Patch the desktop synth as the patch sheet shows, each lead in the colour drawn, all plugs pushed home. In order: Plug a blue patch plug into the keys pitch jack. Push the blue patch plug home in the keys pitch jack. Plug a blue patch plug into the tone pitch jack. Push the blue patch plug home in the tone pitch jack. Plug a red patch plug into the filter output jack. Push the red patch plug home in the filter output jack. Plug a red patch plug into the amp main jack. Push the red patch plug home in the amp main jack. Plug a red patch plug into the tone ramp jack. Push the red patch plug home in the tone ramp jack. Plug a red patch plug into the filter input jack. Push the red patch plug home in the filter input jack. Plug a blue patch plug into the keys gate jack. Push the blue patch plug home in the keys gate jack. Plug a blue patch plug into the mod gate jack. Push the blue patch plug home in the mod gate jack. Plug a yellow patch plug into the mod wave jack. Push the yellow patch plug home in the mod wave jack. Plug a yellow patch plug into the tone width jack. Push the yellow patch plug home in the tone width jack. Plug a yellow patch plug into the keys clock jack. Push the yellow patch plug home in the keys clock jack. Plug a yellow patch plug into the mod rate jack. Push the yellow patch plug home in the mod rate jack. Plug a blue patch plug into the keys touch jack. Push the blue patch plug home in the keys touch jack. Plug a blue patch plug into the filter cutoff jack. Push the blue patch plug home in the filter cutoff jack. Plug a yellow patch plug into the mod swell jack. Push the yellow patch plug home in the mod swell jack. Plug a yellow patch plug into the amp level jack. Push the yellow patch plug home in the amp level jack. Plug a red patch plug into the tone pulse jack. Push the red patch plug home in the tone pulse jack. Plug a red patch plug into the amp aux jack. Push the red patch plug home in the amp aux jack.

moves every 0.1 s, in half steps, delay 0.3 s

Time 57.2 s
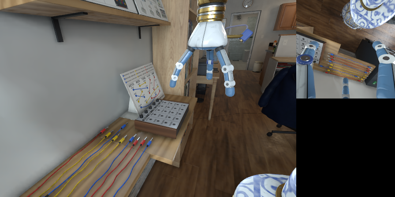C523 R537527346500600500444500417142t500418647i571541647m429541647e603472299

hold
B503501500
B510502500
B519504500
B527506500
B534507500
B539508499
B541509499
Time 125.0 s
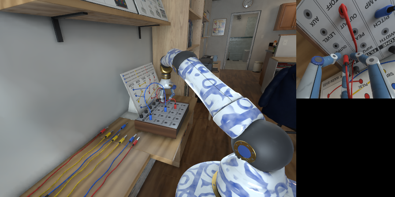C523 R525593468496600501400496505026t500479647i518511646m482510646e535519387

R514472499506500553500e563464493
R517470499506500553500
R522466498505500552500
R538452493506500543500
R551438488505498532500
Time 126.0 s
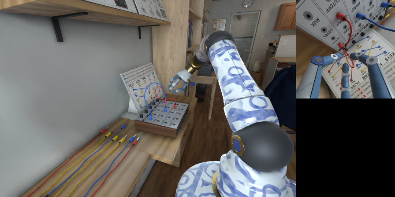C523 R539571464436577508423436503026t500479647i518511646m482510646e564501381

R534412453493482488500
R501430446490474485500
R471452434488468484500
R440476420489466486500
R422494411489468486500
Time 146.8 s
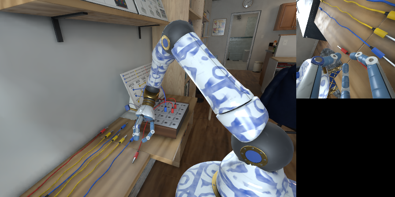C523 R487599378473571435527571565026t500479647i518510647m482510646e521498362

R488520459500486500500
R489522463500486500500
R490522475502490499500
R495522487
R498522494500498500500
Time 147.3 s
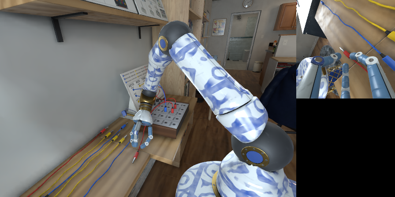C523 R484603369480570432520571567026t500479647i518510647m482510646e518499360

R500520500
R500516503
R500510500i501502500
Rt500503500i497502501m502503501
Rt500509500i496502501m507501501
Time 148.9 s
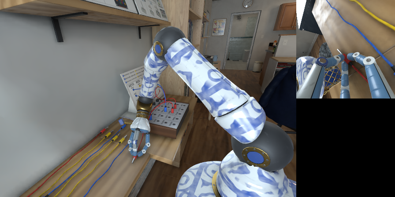C523 R484609367483571431518571568011t500488646i514505646m488505646e515502361

R502460499
R502454499
R500470500
R500490500
hold
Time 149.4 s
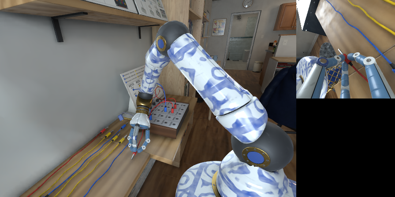C523 R484601367482571432518571569010t500489646i514506646m487505646e518497358

hold
R500492500
R500482500501498502500
R504466502501496504500
R510452503502492509500
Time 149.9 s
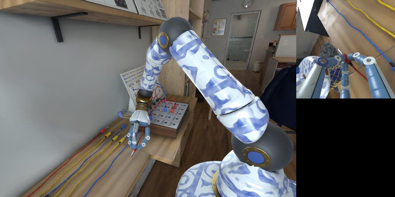C523 R484599367483571431518571568010t500489646i514506646m487505646e519496358

R526440507504486515500
R547434511505480519500
R572434517506474523500
R588438522508470527500
R598442527507470528500
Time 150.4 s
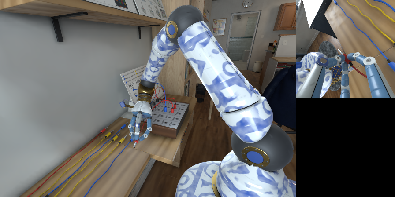C523 R491584369482571432499569572010t500489646i514506646m488505646e527489354

R600446533508468529500
R596456544513470530500
R588466558520472532500
R580478577527472537500
R573490590534474540500
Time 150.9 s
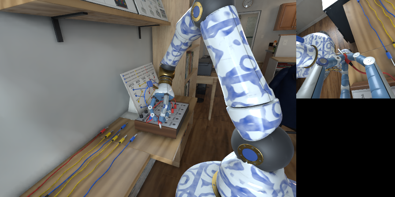C523 R514570377480572434465558574010t500489646i514506646m488505646e542482351

R571498597538476539500
R571500600542476538500
R567500602544476537500
R566500601546474535500
R565502599547474534500
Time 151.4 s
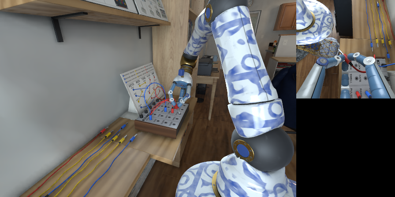C523 R534567402466581452433515573010t500489646i514506646m488505646e552483357

R558502600549476533500
R531502595551476529500
R501504588552476528500
R461504579554478526500
R430506576555478525500e496510511
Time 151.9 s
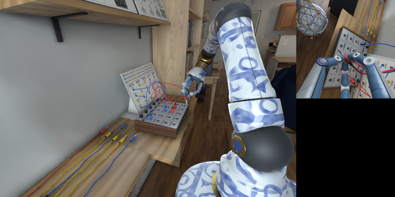C523 R548568429448582476421464549010t500489646i514506646m488505646e562490368

R412508569549482520500
R409512566544484517500
R424522555531490511500
R441534541519496508500
R463544524
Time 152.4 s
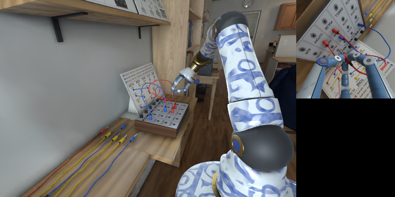C523 R530570449434575500425435510010t500489646i514506646m487505646e562494373

R481546512504500502500
R494536505
R498524501
hold
hold
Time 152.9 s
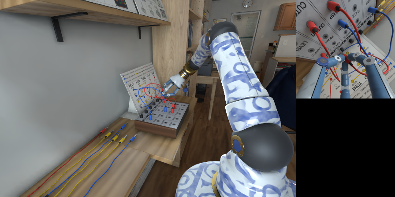C523 R521580455432573504427432502010t500489646i514506646m488505646e560499379

hold
hold
hold
R497510500
R497520500
R497522500499500498500t500501499m505499498
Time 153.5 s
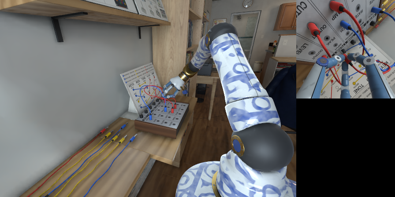C523 R521581455432573504427431502010t500489646i514506646m488505646e560500379

R498522501
R498520501
R500520500
R502516499
R500514500
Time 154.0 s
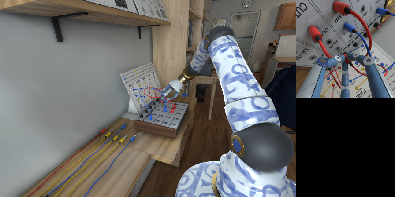C523 R521587455432573504427432502010t500490645i514506646m488505646e560502381

hold
hold
hold
Rt500499501m504499499
Rt500496501i499500499m500501499
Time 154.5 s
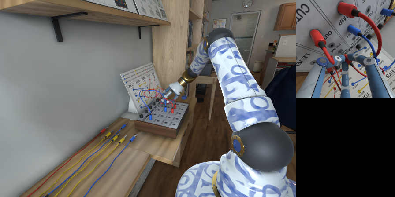C523 R521590455432573504427432502010t500489645i514507646m488506646e560503382

Rt500492501i502502500m496503500
Rt500492501i503503501m495504500
Rt500493501i503503501m496504501
Rt500495501m498502501
R497500500498500491500
R494498499497500474500
R490496500498500458500
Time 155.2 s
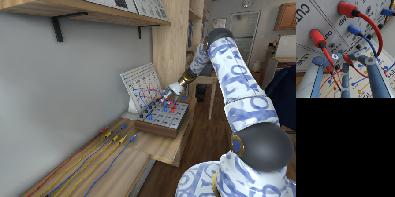C523 R521590455432573504427432502024t500480647i517510647m483510647e560503382

R487494500498502448500
R486494501497502444500t500501500
R486494501496500442500
R487496500497500444500t500502500i500499500
R488498501496502450500e424532496
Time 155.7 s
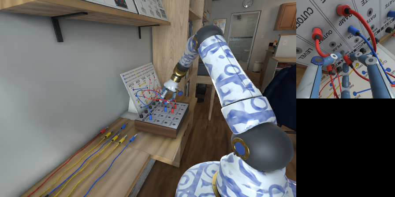C523 R519589455463593502407463504025t500478647i517510647m483510647e546501378

R491498502497502464500t500506500i496497500m505497500
R494500499499500483500
Rt500506500i495498500m505497500
Rt500506500i495497500m505497500
Rt500506500i495497500m505497500
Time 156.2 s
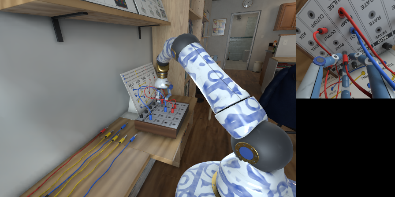C523 R518589455499600500400499505015t500485647i514508647m486508647e530507377

Rt500502499i498499499m503498499
R500500500t500515492i482490489m519489488
Rt500527483i469482475m532482474
Rt500533476i462478463m539478462
Ri462478464m538478463
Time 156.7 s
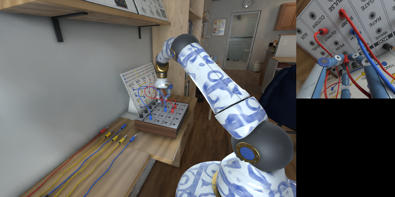C523 R518589455500600500400500505008t500489647i511506647m489506647e530507377

R500502500
R500508500t500531478
R500516500
R500524500
R500532500
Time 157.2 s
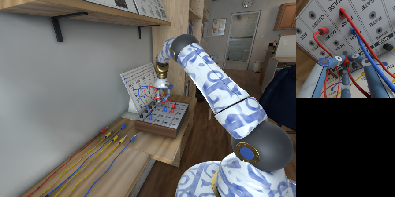C523 R518589455500600501400500505006t500490646i511507647m490506647e530507377

R500536500
R499532498
R497536500
R497530500
hold
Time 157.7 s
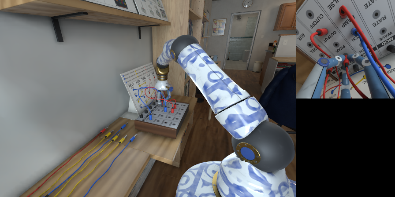C523 R519594455499600501400499505006t500490646i510507646m490505646e530508378

R497518500
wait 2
R497508500
R498500501500500500500t500525484i470482476m531483475
R500500500t500509496i489493494m512493494
R500500500t500500499i499500500m500501500
Rt500499500i501501500m499500500
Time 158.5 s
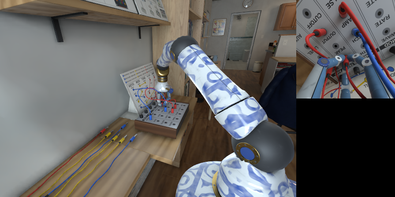C523 R519594456499600501400499505006t500490646i510507646m490505647e530508378

Rt500499499m499501499
Rt500499499i501501499m499501499
Rt500495499i504502499m496503499
Rt500492500i507504500m494504500
Rt500494500i506503500m495503500
Ri502501500
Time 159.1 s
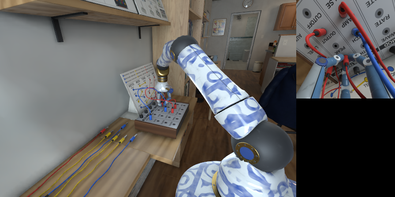C523 R519594456499600501400499505014t500485646i513508646m487507646e530508378

Rt500499500i501500500m499501500
R500494500501500504500
R503490500502500509500
R507482499502500519500
R509476498502500532500
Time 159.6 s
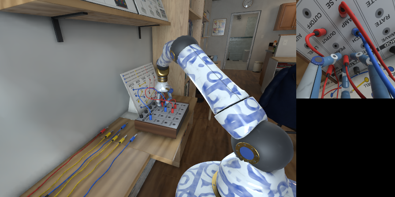C523 R519594456498600501400498505026t500479646i518511646m482510647e531507378

R512474499503500543500
R514472499504500550500
R516470500504500553500
R520466500504498553500
R530456497505498545500
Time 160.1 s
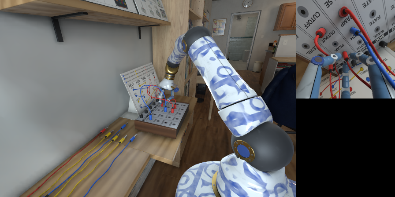C523 R520588455468595503406467505026t500479646i519511646m482510647e544500377

R544444491504500535500
R558434480502500522500
R571428470500498510500
R575426459498498504500
R574424452
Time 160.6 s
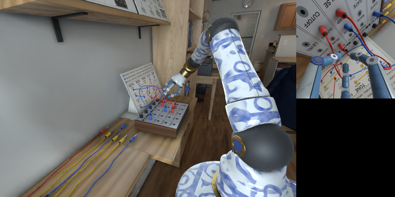C523 R529574453437577506423437503026t500479646i519511646m482510647e561495374

R563418453494492499500
R548412457490484497500
R518422455486474495500
R488440449482468496500
R455466439480464498500
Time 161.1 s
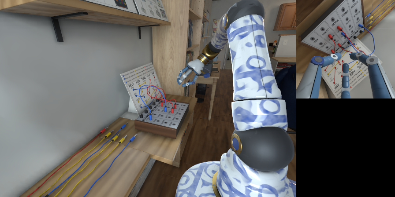C523 R547550440436577498423436499026t500479646i519511646m482511647e568487364

R430488430484464500500
R415498421489464499500
R407502418495466497500
R406504416504468489500
R407504418515470480500
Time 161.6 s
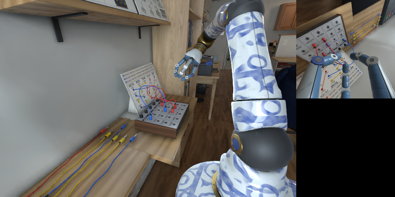C523 R534544423442576472424436485026t500479646i519511646m482511647e563484361

R407506418523470474500
R410512421529470469500
R413526431535472467500
R419542442539474469500
R422558452542474469500
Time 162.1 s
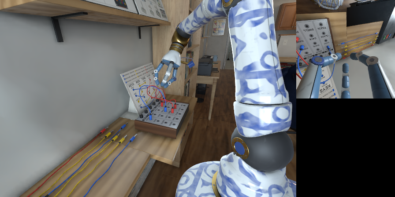C523 R510546401466590471423456454026t500479646i519511646m482511647e554476342

R426566461544476468500
R433568466544478468500
R434570468544478468500
R438568470543478471500
R439568471545480470500
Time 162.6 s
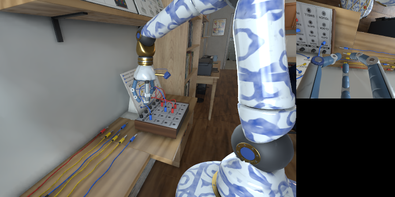C523 R488564388501600509433507426026t500479646i519511646m482511647e547474333

R446568474544482468500
R454570477544482468500e402538495
R469574483541484471500
R481576489535488473500
R493570498527492479500
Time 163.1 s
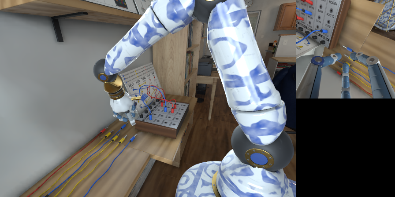C523 R475581383521587545454550426026t500479646i519511646m482511647e527481334

R500562500517494486500
R502544499508498494500
R503526500503500498500
R501512502
hold
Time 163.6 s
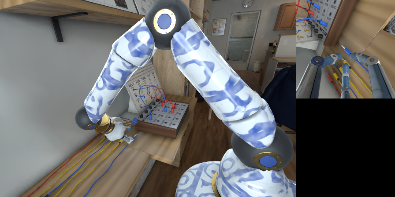C523 R473597381530571564469570436026t500479646i519511646m482511647e509492333

hold
hold
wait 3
R506506511
R511512524500502500500
R513518533
